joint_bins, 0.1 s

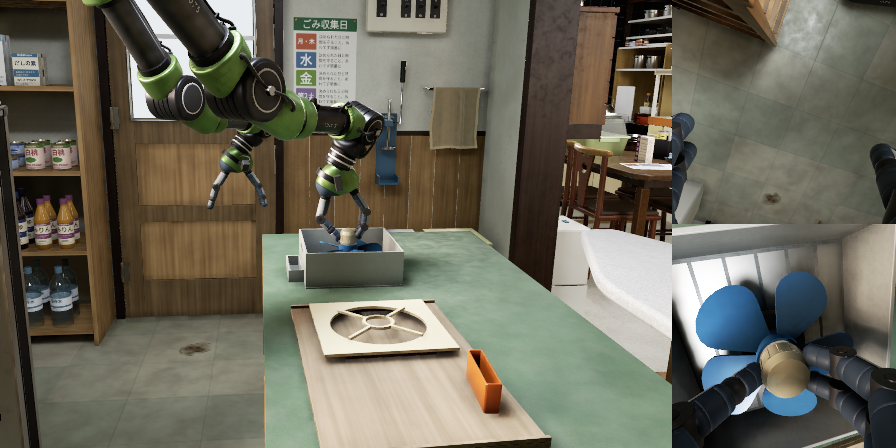R joints -32 39 45 21 -103 51, 571 108 90, 19 -7 -98, 93 -30 20, 27, tips 0 -22 144, 12 22 146, -12 22 146. L joints 41 32 52 -27 -114 -45, 442 594 68, 0 0 -100, -100 0 0, 126, tips 0 75 145, 12 -74 147, -12 -74 147. Torso joints 719. Base. Camera 65 -1089 427, 36 90 -24, 93 -37 2

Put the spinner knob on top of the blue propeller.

128 122 138 130 146 167 24 128 128 128 128 128 128 128 128 128 128 128 128 128 128 128 255 128 128 128 128 128 128 128 128 128 128 128 128 128
